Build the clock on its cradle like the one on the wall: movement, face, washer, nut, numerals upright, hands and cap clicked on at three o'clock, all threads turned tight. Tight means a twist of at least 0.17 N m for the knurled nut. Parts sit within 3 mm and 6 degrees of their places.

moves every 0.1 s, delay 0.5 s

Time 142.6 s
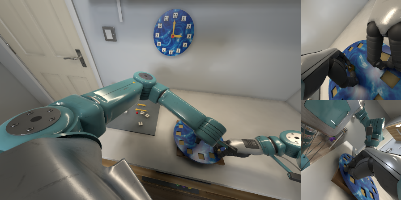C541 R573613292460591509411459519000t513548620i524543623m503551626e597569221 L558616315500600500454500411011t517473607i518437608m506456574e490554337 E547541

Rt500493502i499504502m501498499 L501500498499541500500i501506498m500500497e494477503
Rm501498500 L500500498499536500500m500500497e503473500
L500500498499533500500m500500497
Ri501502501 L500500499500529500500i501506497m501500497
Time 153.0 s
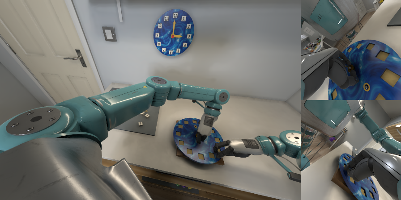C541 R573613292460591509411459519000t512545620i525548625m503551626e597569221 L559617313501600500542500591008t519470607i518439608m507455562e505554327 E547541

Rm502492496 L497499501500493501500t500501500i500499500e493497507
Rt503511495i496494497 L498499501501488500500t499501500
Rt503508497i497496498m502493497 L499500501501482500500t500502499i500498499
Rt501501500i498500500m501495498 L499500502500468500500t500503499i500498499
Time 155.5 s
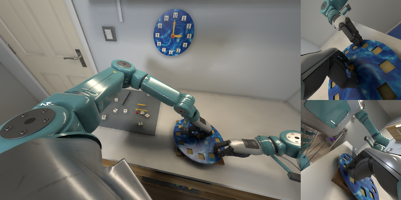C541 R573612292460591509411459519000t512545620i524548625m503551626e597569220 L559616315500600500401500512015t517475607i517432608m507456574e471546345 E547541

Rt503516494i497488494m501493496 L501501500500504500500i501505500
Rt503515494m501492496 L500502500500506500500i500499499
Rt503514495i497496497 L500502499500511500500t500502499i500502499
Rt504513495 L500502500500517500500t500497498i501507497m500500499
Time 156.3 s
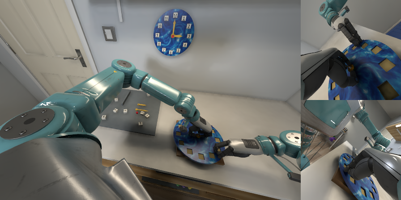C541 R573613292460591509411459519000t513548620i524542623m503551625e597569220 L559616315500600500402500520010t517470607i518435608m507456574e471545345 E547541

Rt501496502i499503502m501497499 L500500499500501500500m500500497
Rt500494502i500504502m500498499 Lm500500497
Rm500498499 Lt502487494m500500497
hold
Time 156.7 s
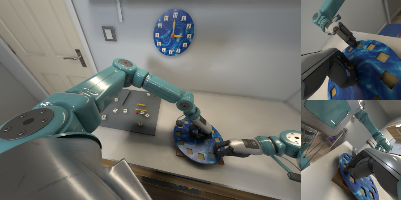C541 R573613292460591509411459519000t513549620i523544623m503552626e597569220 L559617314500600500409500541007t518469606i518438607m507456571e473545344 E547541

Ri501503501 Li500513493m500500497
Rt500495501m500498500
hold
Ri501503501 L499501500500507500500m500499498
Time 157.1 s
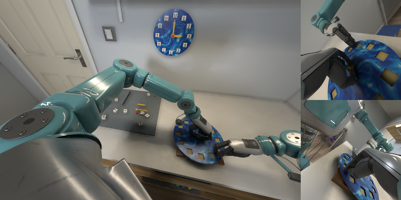C541 R573613292460591509411459519000t512547621i523547624m503552626e597569220 L559616314500600500409500542007t517469606i521438608m507456567e473545344 E547541

Rm500499500 L499501500500517500500
Rt500496501 L499500499500519500500
Rt501498501i500500501m500498499 L499500499500515500500
Rt502506498i499494498m501495498 L500500499500509500500
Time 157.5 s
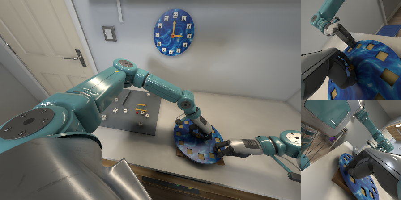C541 R573612292460591509411459519000t512547621i523547624m503552626e597569220 L559616314500600500409500542007t517469606i519438608m507456564e473545345 E547541

Rt503514495i498488495m501493497
Rt503516494i497488494m501492496
hold
Rt503512495i496495497
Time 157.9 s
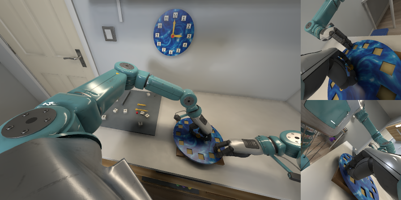C541 R573612292460591508411459519000t513545621i524550626m503551626e597569220 L559616314500600500422500563007t517469606i519438608m507455563e474548344 E547541

hold
hold
Rt504510496i497493496m502492496 L499500499500502501500
Rt503507497i498494497m502494497 L499501499500513501500
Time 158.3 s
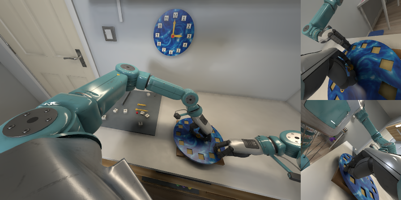C541 R573612292460591508411459519000t514550620i524543623m503551625e597569220 L559616314501600500423501564007t517469606i519438608m507455563e475549344 E547541

Rt501499500i499499500m502496498 L499501499500524500500
Rt500492503i500504502m501498500 L499500499500524500500
Rt500492502 L499500499500518500500
Rt499493502 L499500499500510500500
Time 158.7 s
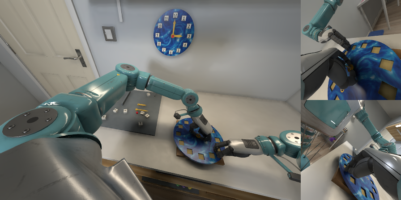C541 R573612292460591508411459519000t513552620i523545623m502551625e597569220 L559616314500600500424500565007t517469606i519438608m507455563e475549344 E547541

Ri501502501m500498499
Rt499493501
Ri501503501
Rt498493501i501503501
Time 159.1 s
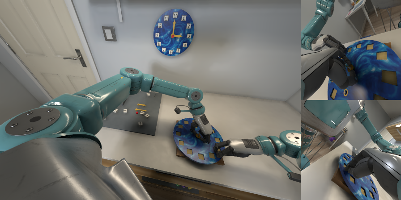C541 R573612292460591509411459519000t513550620i523547625m503551626e597569220 L559616314500600500447501585007t517469606i519438608m507455563e480553341 E547541

hold
Ri502504501m501499500 Lt503487494
hold
Rt498493501 L499500500500502500500
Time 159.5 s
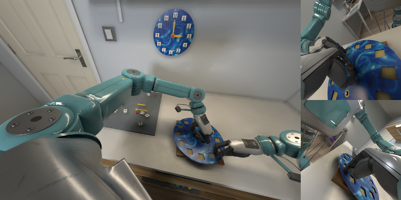C541 R573613292460591508411459519000t513548619i523547625m503551625e597569220 L559616314500600499450501586007t517469606i519438608m507455563e481553341 E547541

Rt497493501i502505502m500499500 L499500500501514500500e512499496
Ri503506502 L499500499501525500500
L499500499500524500500
L499500500500517501500
Rt500502500i500499500m500498499 L498500500500509501500
Rt501510498i498493498m501495498 L498500500500504500500
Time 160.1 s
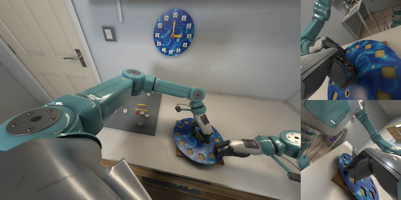C541 R573613292460591509411459519000t513546619i523546624m504551625e597569220 L559616314501600500457501590007t518469606i519438608m507455563e483553340 E547541

Rt503517494i497489495m501492496
Rt503515495i497490496
Rt503514495i497494497
hold
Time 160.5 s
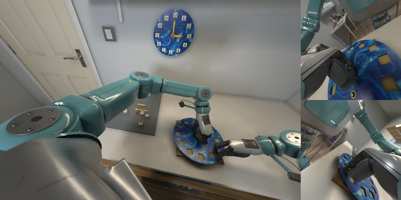C541 R573613292460591509411459519000t512543619i526550626m503551625e597569220 L559616314500600499482501598007t519469606i519438608m507455563e490554337 E547541

Rt504513495i497496497
hold
L499500500501502500500
Rt502505499i497498500m501494498 L498500500501513500500
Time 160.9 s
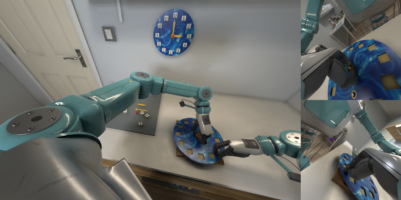C541 R573613292460591509411459519000t513548620i524543623m503551625e597569220 L559616314500600499483501599007t519469606i519438608m507455563e490554337 E547541

Rt501497502i498503502m501497499 L498501500500524500500
Rt500493503i499504502m501498500 L498501500500524501500e522498487
Rt501494501 L498500500500518501500
Rt501494501 L498500500501510500500
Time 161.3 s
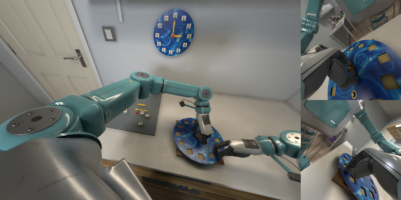C541 R573613292460591508411459519000t514550620i523544623m503551625e597569220 L559616314501600500486500599007t519469606i519438608m507455563e490554337 E547541

Rt500495501i501501500m500498499
Rt500495501i501502500
hold
Rt500495501i502504501
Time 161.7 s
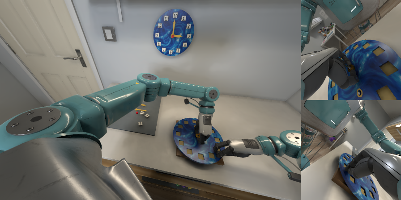C541 R573613292460591509411459519000t513548621i522548625m504552626e597569220 L559616314500600499514501599007t519469606i519438608m507455563e498554332 E547541

Rm500499500
Ri502505502
Rt499496501
Rt499495501 L498500501500502501500
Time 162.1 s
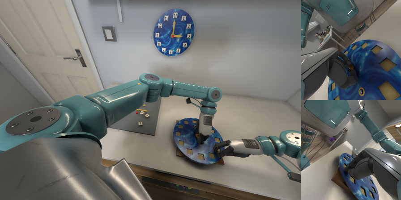C541 R573613292460591509411459519000t512546620i523546624m503551625e597569220 L559616314500600500517500599007t519469606i519438608m507455563e499554332 E547541

Ri501503501 L497501501500514500500
Rt499497501 L497501500500525500500
Rt501505499i499495499m500496499 L497500500501524501500
Rt502513496i498489496m501493497 L497500501501518501500
Rt503516494i497488494m501492496 L497500501501510500500
hold
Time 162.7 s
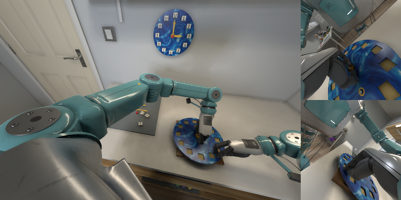C541 R573613292460591509411459519000t512544620i524550626m503551625e597569220 L559616314500600499521501598007t519469606i519438608m507455563e501554330 E547541

Rt503513495i496494497
hold
hold
Ri497494497 L498499501500497500500t500493497i501507497
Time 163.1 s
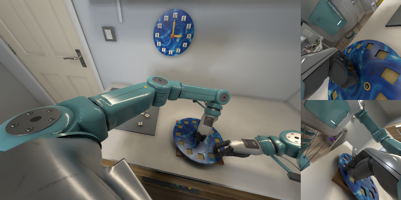C541 R573613292460591509411459519000t513548620i525544624m503551626e597569220 L559616313500600500550500587007t520469606i519438608m507455563e507554325 E547541

Rt503509497i497496498m501493497 L498498501500493500500t500499500i500501500
Rt502501500i498500500m501495498 L498498501500488500500t500501500i500499500e490497510
Rt501494502i498505502m501498499 L498499501500482500500t500502499i500498499
Rt501494502 L499500502500467500500t500502499i500498499
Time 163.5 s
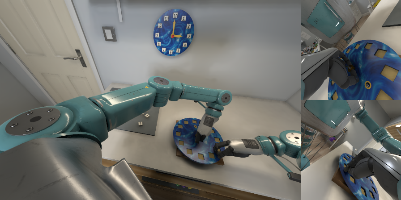C541 R573613292460591508411459519000t513549620i524544623m503552625e597569220 L559616313500600500550500587007t520469606i519438608m507455563e507554325 E547541

Rt501495501i500502501 L500500502500453500500t500503500i500498500e458500528
Rt501495501i501502501m500498500 L500500502500447500500t499504500i499496500m500501504
L500499502500446500500t498502500m500502507
Rt500495501i501503501 L500500502500446500500m500502508e455490520
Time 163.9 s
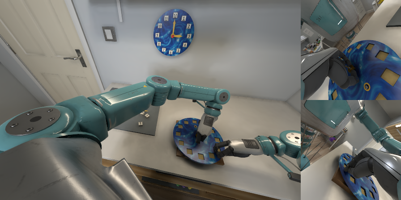C541 R573613292460591508411459519000t513549621i523546624m503552626e597569220 L559616313500600500538500592010t519471608i518437609m507455563e503553329 E547541

Ri501503501m500499500 L500500502500447500500m500500506e464479515
L500499501499455499500m500499505
Ri502503501 L500499500499464499500e487476505
L499500500499469499500
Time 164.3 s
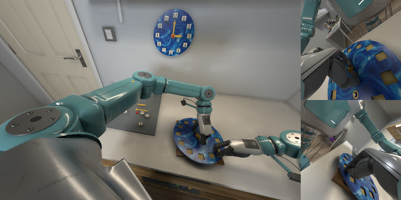C541 R573613292460591509411459519000t512547621i522547625m503552625e597569220 L559616314500600501473499596015t519475607i518434608m507456565e485553340 E547541

Rt500496501i502504501 L500500501500471500500e494490502
L500500500500473500500
Rt499496501 L501500500500479500500
L501499501500489499500
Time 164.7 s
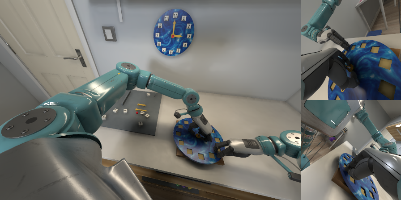C541 R573613292460591509411459519000t512546620i523547625m503551626e597569220 L559616314499600501417499556015t518475607i517432608m507457573e474544344 E547541

L500500501
L500500501500499500500
hold
hold
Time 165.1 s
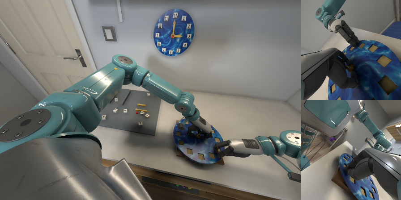C541 R573612292460591509411459519000t512545620i523546624m503551625e597569220 L558616314500600500401500515015t518475607i517432608m507456574e472542345 E547541

L500500500500501500500t500495500i500505500
L501501500500502500500
L501501501500505500500i500505500
Rt499496501 L500501501500508500500t500497500i500499500
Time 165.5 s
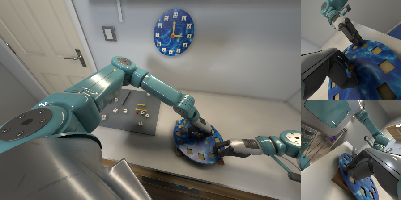C541 R573612292460591509411459519000t512545620i523546624m503551625e597569220 L558616314500600500401500512015t518475607i517432608m507456574e472543345 E547541

L500502500500515500500t500500499i501503499
L501502500500520501500t500495497i501508496m500500498
L502500500499519500500t501490494i503514493m500500497
L500500500499514500500t501489494i503513493
L500500500500508499500t501487494i503514493m500500497
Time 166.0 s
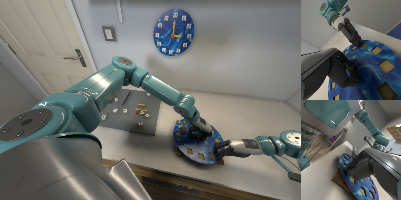C541 R573612292460591509411459519000t512545620i523546624m503551626e597569220 L559616314500600500402500517010t518471607i517436608m507456574e472542345 E547541

Lm500500497
Rt501505499i501500500m500497499 Lt499487494m500500497
Rt503513495i499494497m501494497 Lm500500497
Rt503515494i498492496m501493496
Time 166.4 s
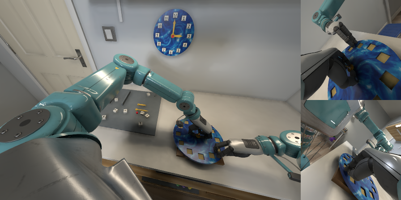C541 R573612292460591509411459519000t512544620i523546624m503551625e597569220 L559616315500600499410500543008t519470606i519437608m507456571e474542344 E547541

Rt503514495 Lm500500497
Rt504513495i498496498
Rt504513495i498497498 Lm500500497
L499500499500503501500
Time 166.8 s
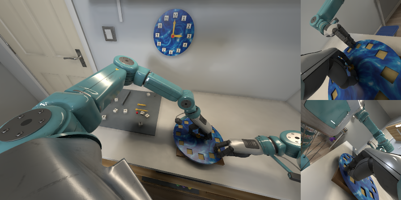C541 R573612292460591508411459519000t512546620i524545624m503551625e597569220 L559616315501600500411501545008t519470606i519437608m507456568e474542344 E547541

Ri497496497m502492496 L499501499500513501500
Rt502504499i497499500m502494498 L499501498500524500500i502515492m500499499
Rt501496502i498503502m501497499 L499501498500525500500
Rt500493503i499504502m500498500 L499501498500519500500
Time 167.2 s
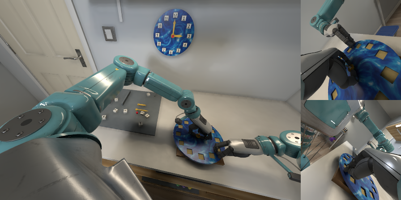C541 R573612292460591508411459519000t513549620i524543623m503551625e597569220 L559616315501600500411501545008t519470606i519437608m507456565e474542344 E547541

Rt500494502 L499501498500510500500
Ri501503501 L498501498500504500500
Rt500494501
Rm500499500
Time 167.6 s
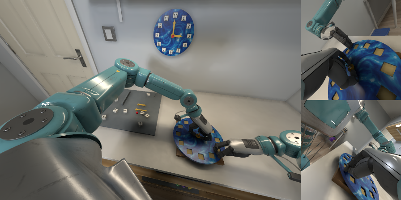C541 R573612292460591508411459519000t514550620i523545624m504552625e597569220 L559616314500600500423500564008t519469606i519437608m507456563e476547344 E547541

Ri501503501
Rt499494501i502504501
hold
hold
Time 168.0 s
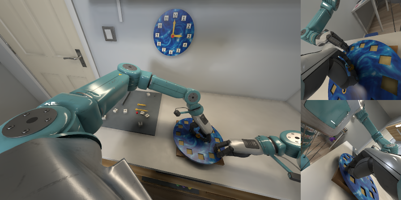C541 R573612292460591508411459519000t513547620i523546624m503551626e597569220 L559616314501600500431501573008t520470606i520437608m507455563e477548343 E547541

Rt499495501i502505502 L498501498500514500500e509502497
L498501498500526500500
Rt499495501 L498501498500526500500
Ri502504501 L499500500501519500500
Ri500501500 L501500500501510500500t501490496i500510495
Rt500506499i499495499m500497499 Lt500492497i499508496m500500499
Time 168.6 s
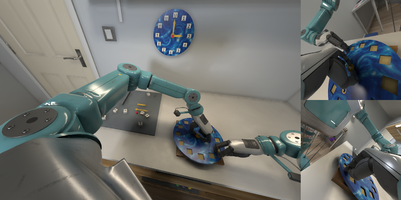C541 R573612292460591508411459519000t512546620i523545624m503551626e597569220 L559616314501600500433501574008t520470606i520437608m507455563e478549343 E547541

Rt502514495i498491496m501494497 Lt500491496i500510495
Rt503517494i497490495m501493496 Lt500489495i501511494
L501500500500500500500i502512493
Rt503513495i497495497m501492496
